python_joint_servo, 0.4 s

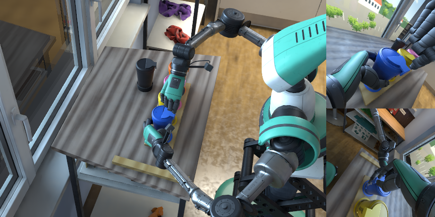R joints 109 33 -85 102 108 -62 -17, 463 45 181, 0 0 -100, 9 100 0, 0, tips 15 38 123, 16 56 124, 7 43 71, -10 40 63, -21 39 57. L joints 77 62 -85 108 139 -19 4, 507 48 83, -23 -88 -42, -97 26 0, 61, tips 16 -9 124, 24 -85 125, 7 -85 125, -10 -43 56, -22 -42 51. Torso joints 182. Base. Camera 312 1131 1333, 12 -68 -72, -97 -23 5
right.servo_j([1.906, 0.572, -1.488, 1.773, 1.890, -1.077, -0.297])
right.gripper.move(0.000)
right.move_thumb(0.015, 0.038, 0.123)
right.move_index(0.016, 0.056, 0.124)
right.move_middle(0.007, 0.043, 0.071)
right.move_ring(-0.010, 0.040, 0.063)
right.move_little(-0.021, 0.039, 0.057)
left.servo_j([1.352, 1.090, -1.492, 1.891, 2.426, -0.325, 0.075])
left.gripper.move(0.061)
left.move_thumb(0.016, -0.009, 0.124)
left.move_index(0.024, -0.085, 0.125)
left.move_middle(0.007, -0.085, 0.125)
left.move_ring(-0.010, -0.043, 0.056)
left.move_little(-0.022, -0.042, 0.051)
torso.move(0.182)
base.move(0.000, 0.000, 0.000)

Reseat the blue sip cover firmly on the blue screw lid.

right.gripper.move(0.015)
right.move_thumb(0.015, 0.023, 0.124)
right.move_index(0.015, 0.071, 0.125)
right.move_middle(0.007, 0.044, 0.075)
right.move_ring(-0.010, 0.040, 0.066)
right.move_little(-0.021, 0.039, 0.060)
left.servo_j([1.352, 1.091, -1.491, 1.891, 2.427, -0.326, 0.074])
left.gripper.move(0.046)
left.move_thumb(0.020, -0.067, 0.102)
left.move_index(0.021, -0.056, 0.120)
left.move_middle(0.006, -0.056, 0.117)
left.move_ring(-0.010, -0.044, 0.056)
left.move_little(-0.021, -0.041, 0.052)
